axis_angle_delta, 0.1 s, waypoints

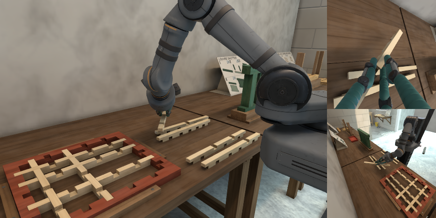R 607 77 95, 53 -58 -62, 42 -46 78, 21. Base. Camera -51 684 397, 70 -64 -31, -67 -74 1

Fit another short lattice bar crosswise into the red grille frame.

position: -3.2 9.2 0.0; rotation: 0.00 0.03 1.00 16.3; gripper: 0.9
